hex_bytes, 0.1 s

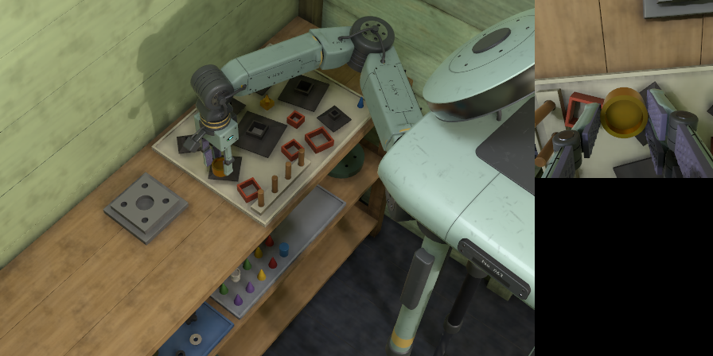R -117 1384 1044, 1 100 0, -71 1 70, 39. Base. Camera 2247, -1 81 58, 100 1 0

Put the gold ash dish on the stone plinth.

8F688B8148077FE7D0C1C800800800
